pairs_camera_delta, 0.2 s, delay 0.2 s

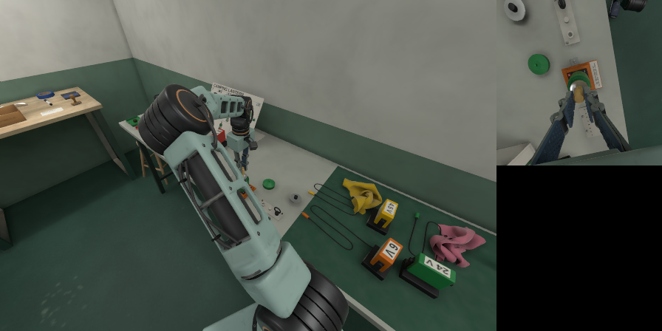R -27 10 820, 0 74 67, -66 51 -56, 20. Base. Camera 691, 0 -75 -66

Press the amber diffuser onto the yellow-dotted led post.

position x=+0 y=+18 z=+16 grip=-20 | base forward=+0 left=+0 turn_left=+0.0
